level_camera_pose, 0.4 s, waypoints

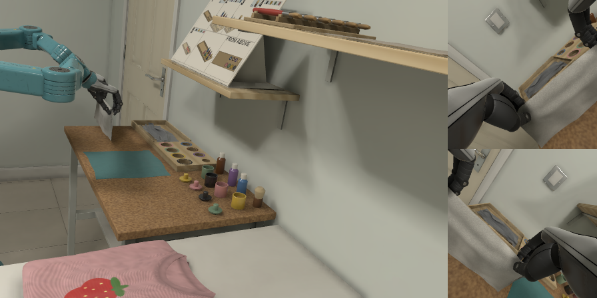R -376 425 1535, 19 98 11, 86 -22 47, 0, tips 16 43 123, 21 57 125, 4 58 125. L -469 425 1704, 19 98 10, -86 22 -46, 0, tips 16 -44 122, 21 -57 125, 4 -55 123. Base. Camera 563, 5 32 95, 99 -15 0
R406606634519598511586478547000t500500500i500500500m500500500 L383606676519598510414522454000t500500500i500500500m500500500 B500500500

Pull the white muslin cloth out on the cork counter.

R384628622553580529570440538000t501509496i500491497m500497499 L361627664553580528430560462000t501490496i499510496m500501499
